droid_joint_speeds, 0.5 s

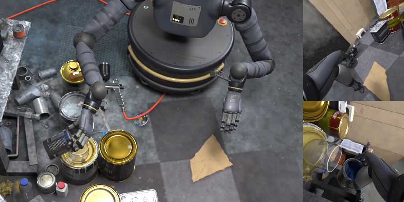R joints 53 37 -45 80 5 -52 -18, 763 -356 325, 54 -72 -44, 81 59 2, 72, tips 16 6 125, 21 92 125, 4 93 125, -12 86 121, -28 88 109. L joints 11 37 -11 134 19 -83 31, 498 250 272, 26 0 -97, -97 0 -26, 96, tips 15 12 123, 21 -106 124, 4 -106 125, -13 -107 122, -28 -104 102. Torso joints 19. Camera 1608 -38 1976, -55 -2 -83, -17 98 9

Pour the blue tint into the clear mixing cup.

[-0.14, -0.02, -0.05, 0.08, -0.54, 0.06, 0.16, 0.41, 0.000, 0.000, 0.000, 0.000, 0.000, 0.000, 0.000, 0.000, 0.000, 0.000, 0.000, 0.000, 0.000, 0.000, 0.000, 0.00, 0.00, 0.00, 0.00, 0.00, 0.00, 0.00, 0.00, 0.000, 0.000, 0.000, 0.000, 0.000, 0.000, 0.000, 0.000, 0.000, 0.000, 0.000, 0.000, 0.000, 0.000, 0.000, 0.000]
